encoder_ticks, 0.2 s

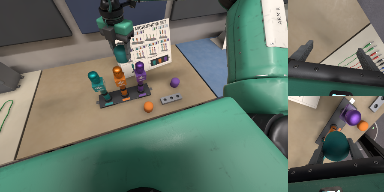R joints 114 25 -93 106 -67 92 126, 487 -36 306, 0 -1 -100, -70 -72 1, 56. L joints 100 80 -76 113 -78 111 -107, 448 460 296, -1 0 -100, -60 80 1, 110. Torso joints 592. Base. Camera 119 -18 566, 48 -15 -86, -30 -95 0
3344,2329,994,3259,1285,3090,3477,56,3184,2963,1182,3339,1155,3315,826,110,592,0,0,2048

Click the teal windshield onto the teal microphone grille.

3347,2247,991,3212,1291,3070,3507,47,3184,2963,1182,3339,1156,3315,826,110,592,0,0,2048
